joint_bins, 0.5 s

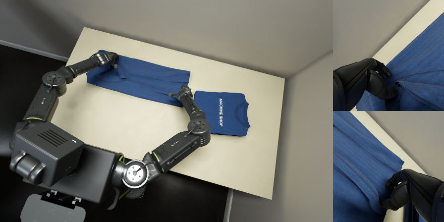R joints 80 46 -120 75 61 -30 57, 589 -307 22, -12 0 -99, 99 -2 -12, 33, tips 12 17 104, 18 62 105, 3 63 105, -11 63 102, -23 64 92. L joints 72 21 -104 46 63 -33 46, 692 183 31, -2 0 -100, -100 2 2, 33, tips 12 -17 104, 18 -62 105, 3 -63 105, -11 -63 102, -23 -64 92. Torso joints 781. Base. Camera 144 -288 1156, 26 4 -96, 26 -97 3

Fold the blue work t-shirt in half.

145 135 127 141 133 118 124 121 128 126 128 128 129 128 128 129 128 128 129 128 128 129 128 146 134 126 149 130 112 135 120 128 129 128 128 126 128 128 126 128 128 126 128 128 127 128 128 128 128 128
